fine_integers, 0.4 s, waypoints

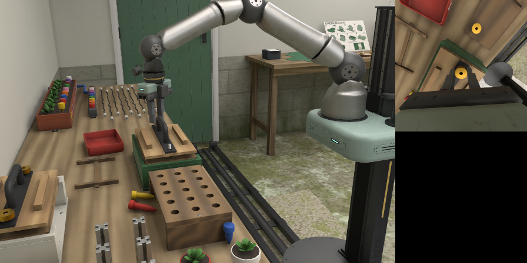R 681 -74 128, 0 0 -100, -79 -61 0, 27. Camera 849 1090 486, -24 -91 -33, -96 26 -3
68148,-7351,12767,-28188,13862,-38,2717

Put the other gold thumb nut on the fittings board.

68147,-7452,14024,-28174,13895,-36,2222
